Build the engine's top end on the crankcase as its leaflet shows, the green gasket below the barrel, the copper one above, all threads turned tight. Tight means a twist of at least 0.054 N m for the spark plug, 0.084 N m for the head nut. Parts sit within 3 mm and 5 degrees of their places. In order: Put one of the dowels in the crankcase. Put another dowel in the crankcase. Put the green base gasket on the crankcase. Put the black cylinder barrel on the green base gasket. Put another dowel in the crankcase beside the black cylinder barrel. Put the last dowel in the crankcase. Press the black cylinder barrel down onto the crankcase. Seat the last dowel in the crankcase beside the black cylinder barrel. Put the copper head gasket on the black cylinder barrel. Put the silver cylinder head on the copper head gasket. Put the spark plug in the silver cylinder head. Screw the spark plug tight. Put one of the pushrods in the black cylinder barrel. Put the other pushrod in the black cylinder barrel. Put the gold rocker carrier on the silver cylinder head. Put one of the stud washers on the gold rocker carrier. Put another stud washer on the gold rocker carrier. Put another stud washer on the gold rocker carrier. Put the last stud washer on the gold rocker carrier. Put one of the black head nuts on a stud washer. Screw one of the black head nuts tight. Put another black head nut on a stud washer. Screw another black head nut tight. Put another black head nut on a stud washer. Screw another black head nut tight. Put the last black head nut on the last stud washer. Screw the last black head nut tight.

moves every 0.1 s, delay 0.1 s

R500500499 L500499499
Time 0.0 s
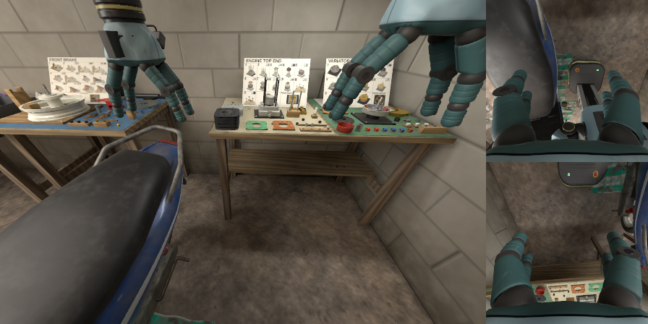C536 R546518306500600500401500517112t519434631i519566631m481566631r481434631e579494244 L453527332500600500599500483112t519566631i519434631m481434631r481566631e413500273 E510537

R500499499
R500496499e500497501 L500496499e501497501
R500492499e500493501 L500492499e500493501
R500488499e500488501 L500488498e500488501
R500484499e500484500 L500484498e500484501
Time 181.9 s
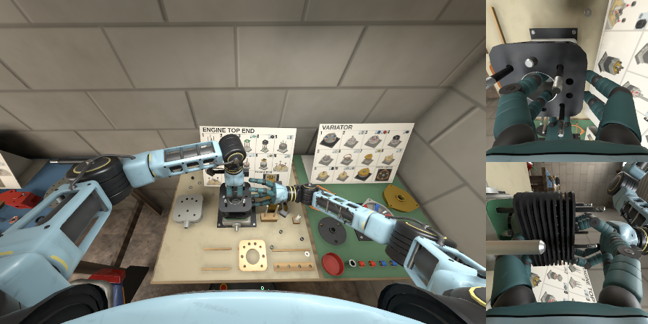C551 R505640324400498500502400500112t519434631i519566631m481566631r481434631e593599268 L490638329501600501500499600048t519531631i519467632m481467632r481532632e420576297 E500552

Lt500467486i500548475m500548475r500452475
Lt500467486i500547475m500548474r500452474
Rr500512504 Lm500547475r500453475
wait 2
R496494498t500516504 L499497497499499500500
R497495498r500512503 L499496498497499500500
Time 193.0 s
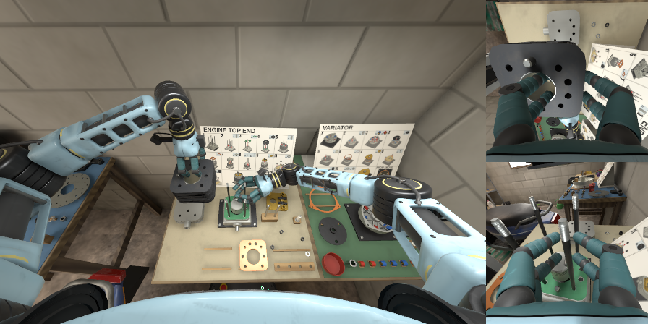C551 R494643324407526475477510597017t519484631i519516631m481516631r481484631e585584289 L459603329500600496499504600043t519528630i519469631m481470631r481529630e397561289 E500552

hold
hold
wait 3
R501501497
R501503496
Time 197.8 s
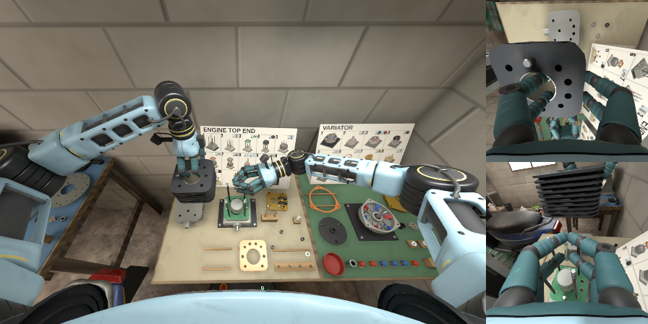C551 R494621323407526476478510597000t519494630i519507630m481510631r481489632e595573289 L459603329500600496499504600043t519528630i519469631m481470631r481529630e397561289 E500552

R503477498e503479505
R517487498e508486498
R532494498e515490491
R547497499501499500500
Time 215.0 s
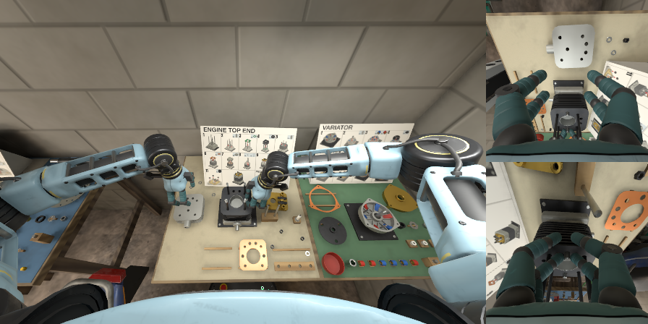C551 R507645320472596499508501400017t519483631i519516630m481514631r481487631e588560297 L446630319500600500500500600057t519537631i519463631m481463631r481536631e384567275 E500552

R501495499i500501501m500502500r500498500
R501487499t500502500i500499500
R502478495
R505473488500501499500
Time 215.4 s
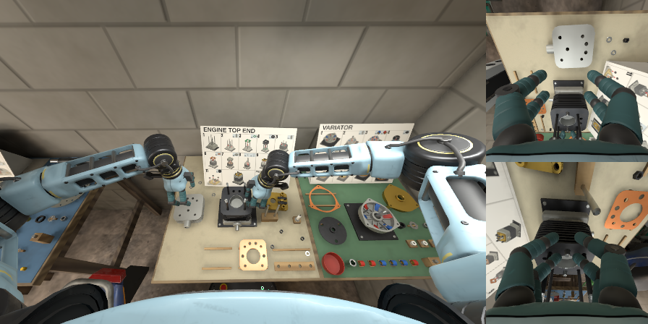C551 R507643320472596499508502400021t519481631i519519631m481516631r481483631e588559297 L446630319500600500500500600057t519537631i519463631m481463631r481536631e384567275 E500552

R512475474500501497500t500501500i500499500
R520481458500501495500t500501500i500499500e518484490
R525488444500501493500t500488500i500512500m500513500r500487500e520486488
R525492434499502492500t500476500i500523500m500525500r500475500e517488489
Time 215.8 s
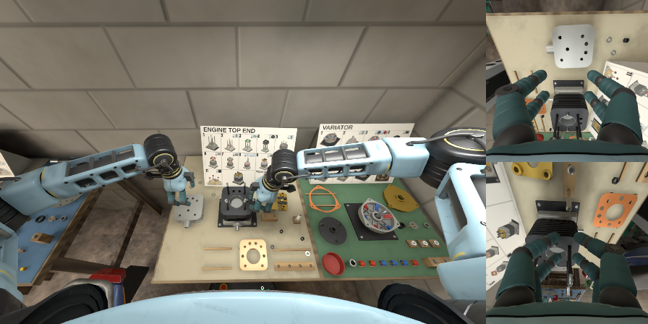C551 R511635311475597500506502400019t519483631i519518631m481516631r481483631e593554295 L446630319500600500500500600057t519537631i519463631m481463631r481536631e384567275 E500552

R517496429499502491500t500466500i500534500m500535500r500465500e504497496
R505501428499502489500t500462500i500539500m500540500r500460500e487503509
R494515436499502489500t500475499i500531499m500531499r500470499e467516519
R486535453499502489500t500484499i500519499m500519499e454527524
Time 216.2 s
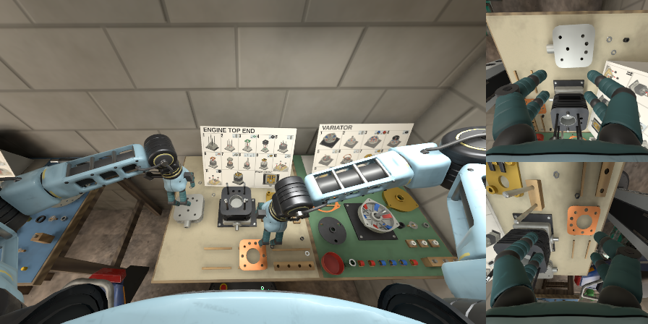C551 R516634289485599501504501400093t519444633i519553632m481553633r481447633e596552293 L446630319500600500500500600057t519537631i519463631m481463631r481536631e384567275 E500552

R482553471499502491500e449538520
R482564484499502492500e451543513
R484566492500501494500
R488562495500501495500r500499500
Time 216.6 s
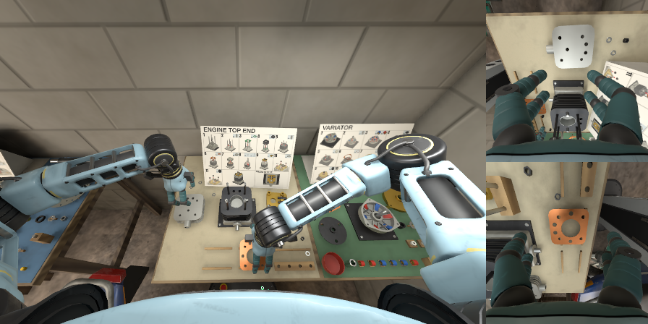C551 R511651279497600500502500400112t519434631i519566631m481566631r481435631e581563300 L446630319500600500500500600057t519537631i519463631m481463631r481536631e385567275 E500552

R492552497
R496541498
R499528499
hold
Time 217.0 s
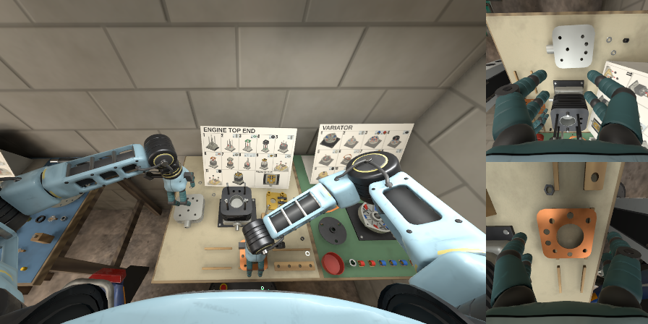C551 R508668278501600499501499400112t519434631i519566631m481566631r481434631e571575299 L446630319500600500500500600057t519537631i519463631m481463631r481536631e385567275 E500552

hold
hold
hold
hold
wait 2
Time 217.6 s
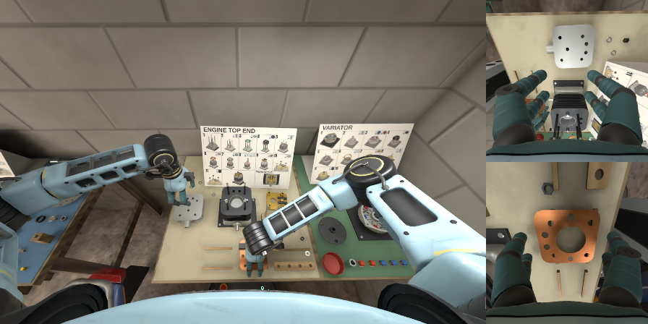C551 R508671279500600500501500400112t519434631i519566631m481566631r481434631e571577299 L446630319500600500500500600057t519537631i519463631m481463631r481536631e384567275 E500552

R501506499
R501512499e495505499
R501516499
R501516500
R501511500
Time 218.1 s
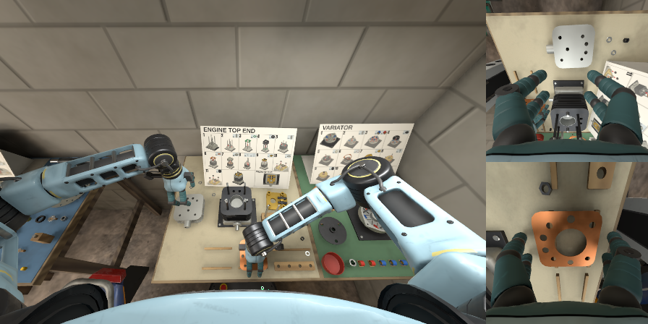C551 R508674278500600500501500400112t519434631i519566631m481566631r481434631e570578298 L446630319500600500500500600057t519537631i519463631m481463631r481536631e384567275 E500552

hold
hold
Rt500506500i500494500m500494500r500506500
Rt500507501i500495501m500495501r500505501
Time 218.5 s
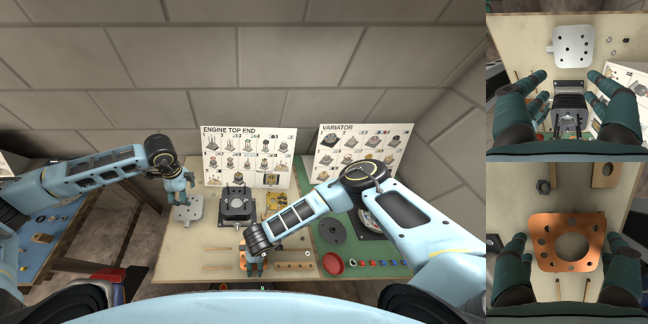C551 R508677279500600500501500400112t519434631i519566631m481566631r481434631e569580298 L446630319500600500500500600057t519537631i519463631m481463631r481536631e384567275 E500552

Rt500504501i500493502m500493502r500507502
Rt500503499i500496499m500496499r500504499
Ri500497499m500497499r500503499
hold
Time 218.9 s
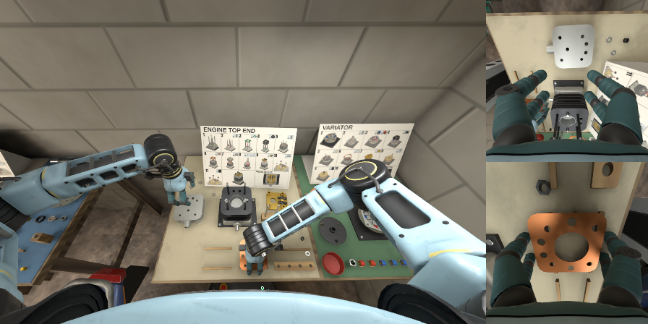C551 R508677279500600500501500400104t519440632i519560632m481560632r481440632e569580298 L446630319500600500500500600057t519537631i519463631m481463631r481536631e384567275 E500552

Rt500500501i500499501m500499501r500501501
Rt500504502i500492503m500493503r500507503
Rt500506502i500490503m500490503r500510503
hold
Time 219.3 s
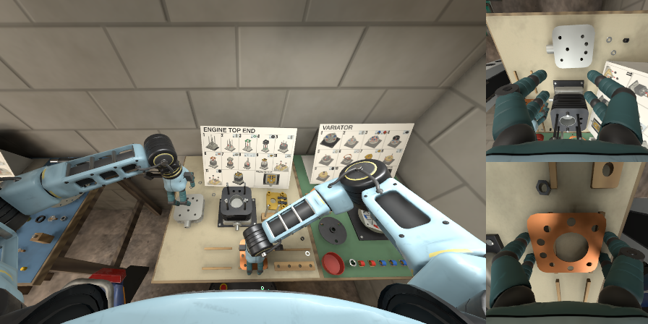C551 R508677279500600500501500400102t519441632i519559632m481559632r481441632e569580298 L446630319500600500500500600057t519537631i519463631m481463631r481536631e384567275 E500552

Rt500506501r500510502
Ri500491502
Rm500491502
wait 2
Lt500503500i500497500m500497500r500503500
Lt500518500i500482500m500482500r500519500
Lt500536495i500461494m500461494r500540494
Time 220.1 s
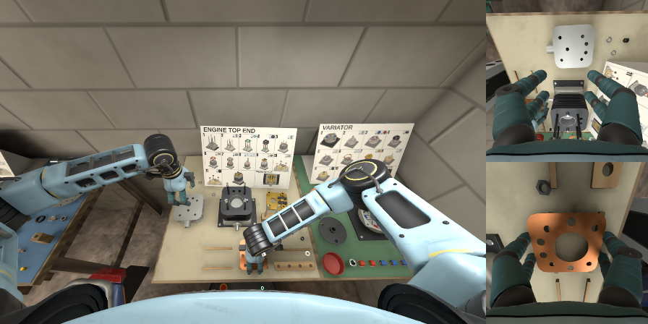C551 R508677279500600500501500400100t519442632i519558632m481558632r481442632e569580298 L446630319500600500500500600060t519538631i519462631m481462631r481537631e384567275 E500552

Lt500549485i500453487m500449484r500548487
Lt500539483i500458482m500457482r500542482
Lt500525485i500472484m500473484r500527484
hold
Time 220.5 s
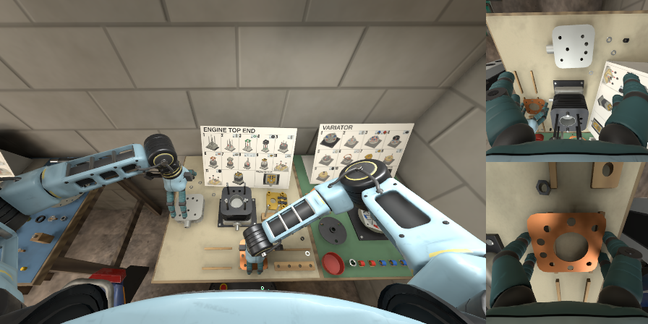C551 R508677279500600500501500400100t519442632i519558632m481558632r481442632e569580298 L446630319500600500500500600112t519587618i519416620m481413619r481585620e384567275 E500552

hold
hold
R500488499 L489495499
R500475499 L476490499
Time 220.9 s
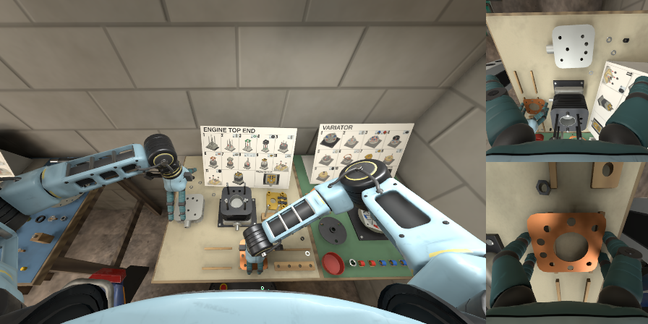C551 R508676279500600500501500400100t519442632i519558632m481558632r481442632e569580298 L446630319500600500500500600112t519594613i519405613m481407614r481594613e384567275 E500552

R499458501 L461485498
R498446504e509468510 L453482498
R497434506e510460511 L456483498
R497426510e510457509 L464486498
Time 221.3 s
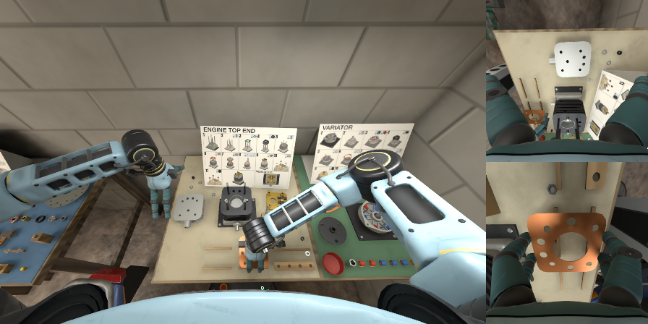C551 R507663280500600500501500400100t519442632i519558632m481558632r481442632e572574300 L434625319500600500500500600112t519594613i519405613m481407614r481594613e379563268 E500552

R496422511e511456507 L479491499
R497420512e511456504 L490495499
R496420513e508456502
R495423517e507458500 Le500498501
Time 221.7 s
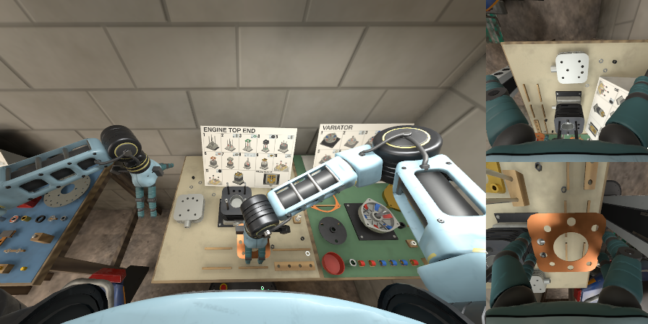C551 R506637284500600500501500400100t519442632i519558632m481558632r481442632e576560302 L426622319500600500500500600112t519594613i519405613m481407614r481594613e376560262 E500552

R488439532
R482458549
R476477563
R473490570
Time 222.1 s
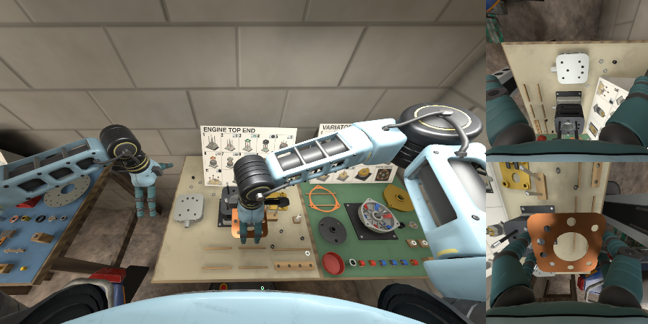C551 R502618295500600500501500400100t519442632i519558632m481558632r481442632e577548303 L426622319500600500500500600112t519594613i519405613m481407614r481594613e376559262 E500552

R474499569
R477506561
R484514542
R492520522
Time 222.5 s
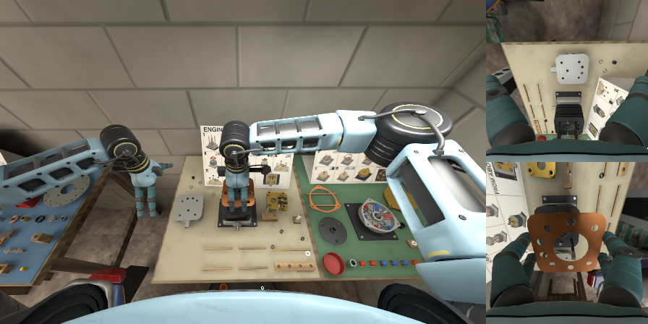C551 R493618317501600498501498400100t519442632i519558632m481558632r481442632e569549304 L426622318500600500500500600112t519594613i519405613m481407614r481594613e376559262 E500552

R497517508
hold
hold
R501501499
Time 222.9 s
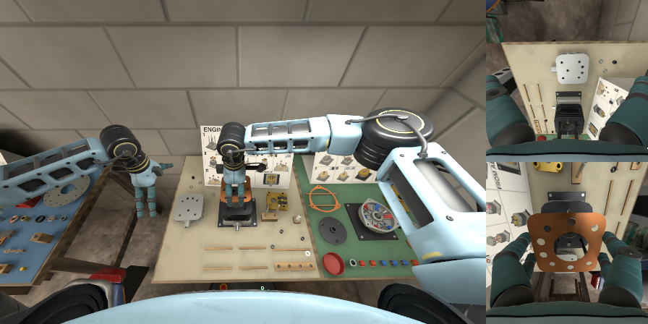C551 R492623321500600499501499400100t519442632i519558632m481558632r481442632e565552305 L426622318500600500500500600112t519594613i519405613m481407614r481594613e376559262 E500552

R501500499501500500500
hold
hold
hold
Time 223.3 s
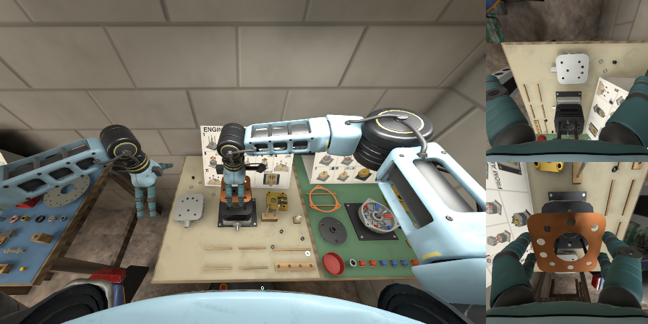C551 R492623321500600500501500400100t519442632i519558632m481558632r481442632e565552305 L426622319500600500500500600112t519594613i519405613m481407614r481594613e376559262 E500552

R501500498
R502501498499500501500
R502502498
R501504499
R501505499
R501506499
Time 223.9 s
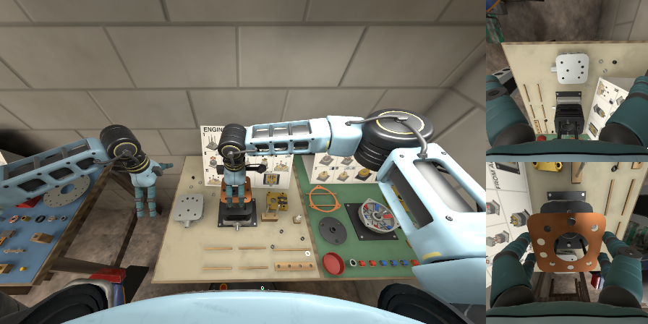C551 R492624321500600499501499400100t519442632i519558632m481558632r481442632e565553305 L426622319500600500500500600112t519594613i519405613m481407614r481594613e376559262 E500552

R501506499
R501505499
R501505499
R501505498
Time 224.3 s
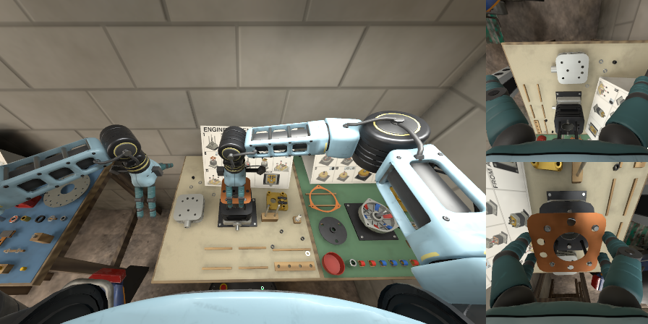C551 R492626321500600499501499400100t519442632i519558632m481558632r481442632e565554305 L426622319500600500500500600112t519594613i519405613m481407614r481594613e376559262 E500552

R501504498
hold
hold
hold
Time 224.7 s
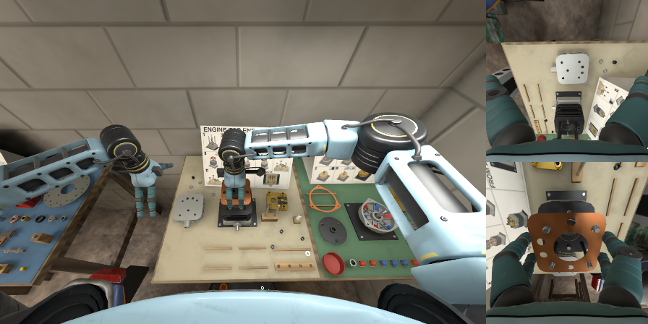C551 R492628321500600499501499400100t519442632i519558632m481558632r481442632e565554305 L426622319500600500500500600112t519594613i519405613m481407614r481594613e376559262 E500552

R502510499
R502520499
R501528499
R501530499
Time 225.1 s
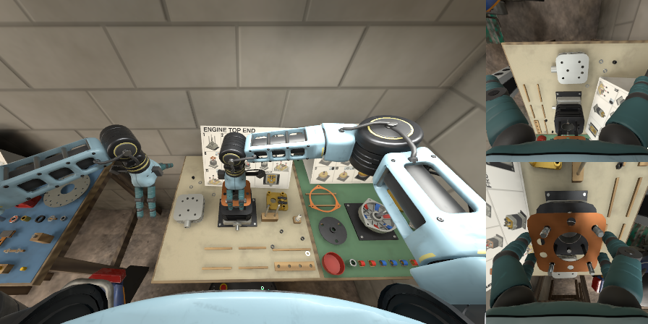C551 R492632321500600499501499400100t519442632i519558632m481558632r481442632e564556305 L426622319500600500500500600112t519594613i519405613m481407614r481594613e376559262 E500552

R501526499
R501520499
R501515499
R501512499t500505501i500493501m500493501r500507501
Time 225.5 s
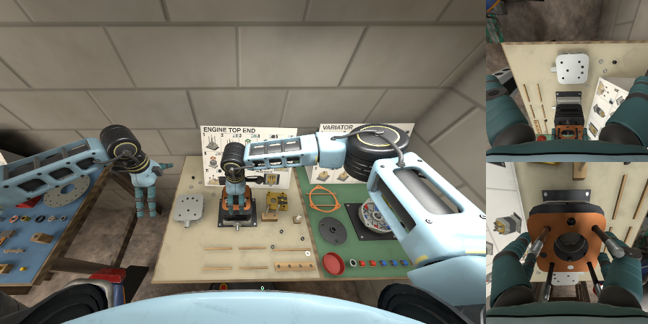C551 R492640321500600499501499400100t519442632i519558632m481558632r481442632e563560304 L426622318500600500500500600112t519594613i519405613m481407614r481594613e376559262 E500552

R501508499t500502500i500498500m500498500r500502500
R501504499t500499500i500501500m500501500r500499500
R501501499t500496500i500503500m500503500r500497500
Rt500495501i500504501m500504501r500496501
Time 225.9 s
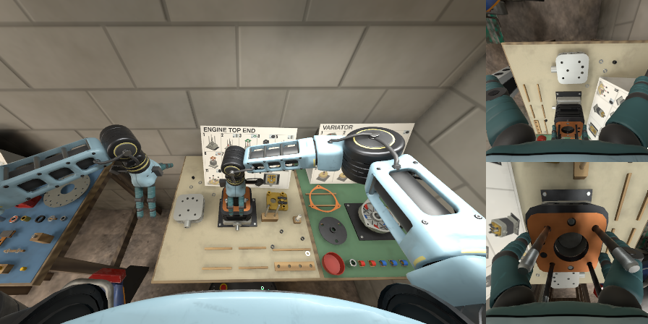C551 R492643321500600499501499400103t519441631i519560632m481560632r481441632e562562304 L426622319500600500500500600112t519594613i519405613m481407614r481594613e376559262 E500552

hold
Rt500498500
Rr500499500
hold
hold
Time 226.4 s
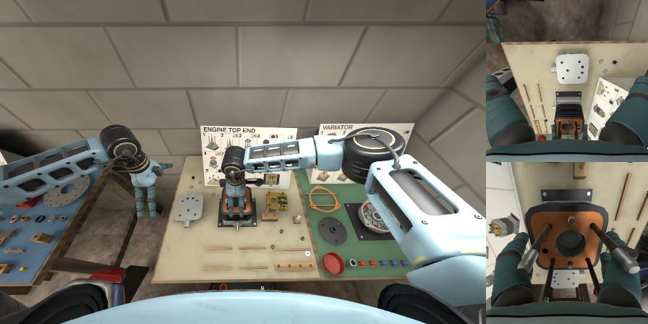C551 R492643321500600499501499400111t519436632i519563633m481563633r481437632e562562304 L426622319500600500500500600112t519594613i519405613m481407614r481594613e376559262 E500552

R501491499 L503504500500506500500t500494505i500507505m500507505r500493505
R501482499t500504499i500497498m500497498r500503498 L505509500500513500500t500487509i500514509m500513509r500487509
R502471499t500510499i500491498m500491498r500509498 L507516501500521500500m500513508r500487509
R505464498500498500500t500510500r500509499e510480501 L509521501500527500500t500490505i500510506m500505503r500495503
R513454496500493502500t500511499i500490499m500490499r500511499e519473500 L510524502501533500500t500497501i500504502m500503502r500496502
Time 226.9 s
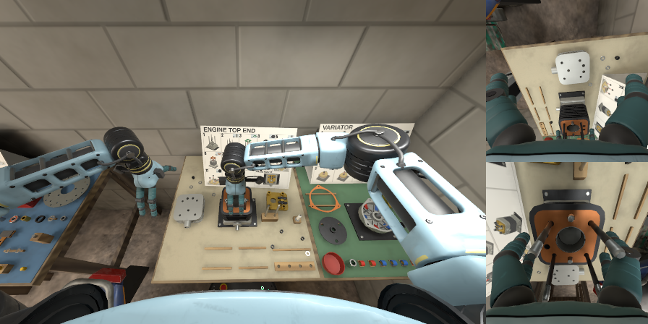C551 R492638321499600499501499400104t519441631i519560632m481560632r481440632e563560304 L427625319500600499512501599112t519584621i519416620m481416620r481584620e376560263 E500552

R522446494499488503500t500512500i500488500m500489500r500512500e530471497 L511527502501536500500t500498501i500502501m500502501
R534444492498481505500t500511500i500488500m500488500r500512500 L512528502501538500500t500497502i500502501m500503502
R543447490497476506500t500512500i500488500m500488500r500512500 L512528503501538500500t500490505i500511505m500512506r500490505
R553462488496470506500t500512500i500488500m500488500r500512500 L512528503501538500500t499500500i500501500m500501500r500499501
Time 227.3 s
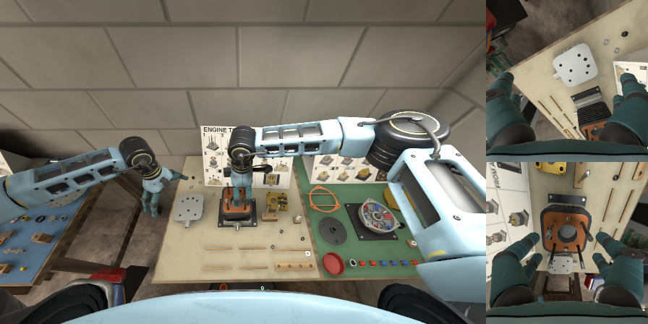C551 R498622319496600499512499401077t519455631i519547631m481548631r481453631e573551303 L430634320500600499549500587112t519580623i519420622m481419622r481581622e379563266 E500552

R559479487495466507500t500512500i500488500m500488500r500512500 L512528503500538500500t500502498
R563491487494463507500t500512500i500488500m500488500r500512500 L512529502500538500500t500505497
R565498486493463508500t500512500i500488500m500488500r500512500 L511529502501538500500i500497499
R565500486493462508500t500511500i500488500m500488500r500512500 L512529502501538499500t500501500
